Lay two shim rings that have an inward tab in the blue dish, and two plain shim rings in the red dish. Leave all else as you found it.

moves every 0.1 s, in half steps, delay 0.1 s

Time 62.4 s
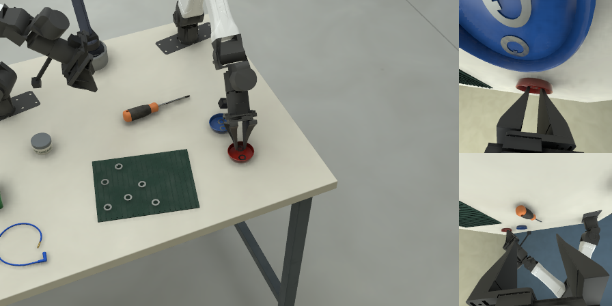C548 R423823607574566511474513596075 L520847574513573433599498516019

hold
L499508503501502502510
L499508503501502502507
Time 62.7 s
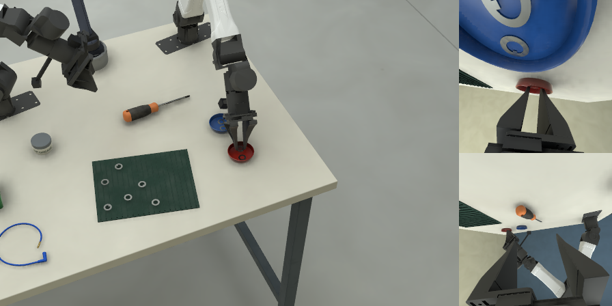C548 R423823607574566511474513596075 L520846574513573433599498516019

hold
hold
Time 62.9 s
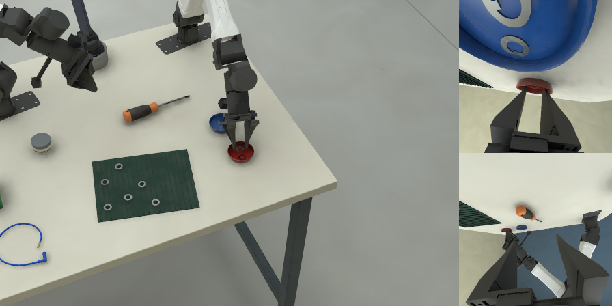C548 R423823607574566511474513596075 L519846574512573432599498516029

L501506502
L501496502
L501480502
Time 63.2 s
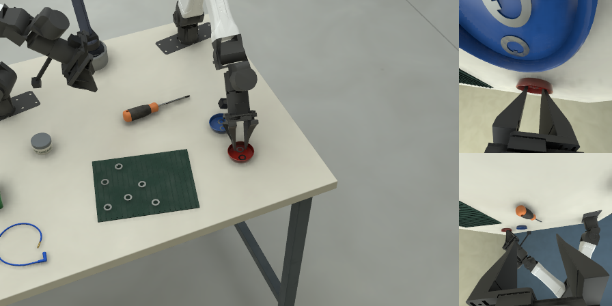C548 R423823607574566511474513596075 L519846574512573432599498516026

L501454502
L502428504499500498524
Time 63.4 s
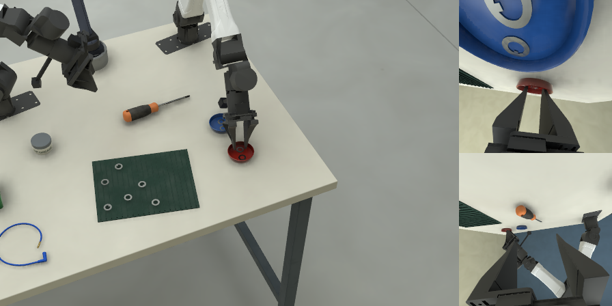C548 R423823607574566511474513596075 L519846575512574433599499516026

L495408521
L491406543
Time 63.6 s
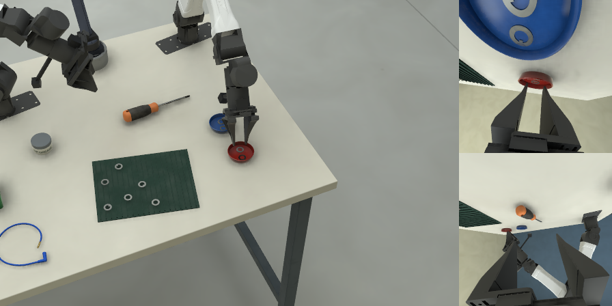C548 R423823607574566511474513596075 L519841575512574434599499516040

L486418557497500499500
L481442559
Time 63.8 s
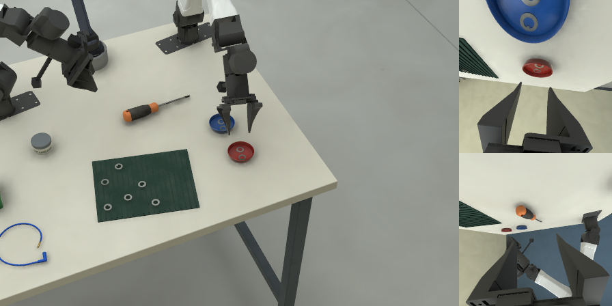C548 R423823607574566511474513596075 L518832579512573433599498516050

L484468551
L489482540
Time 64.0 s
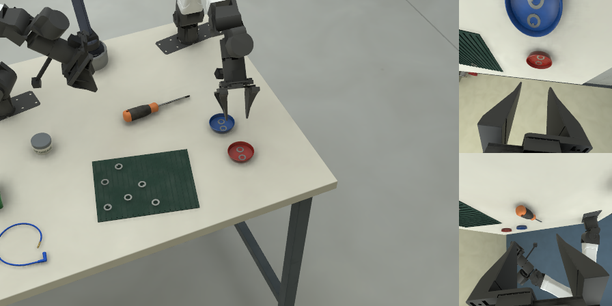C548 R423823607574566511474513596075 L516825584512572432599498516050

L495490525
hold
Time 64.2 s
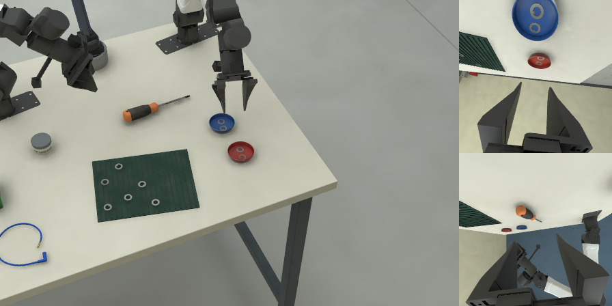C548 R423823607574566511474513596075 L515824587512573433599498516050

hold
hold
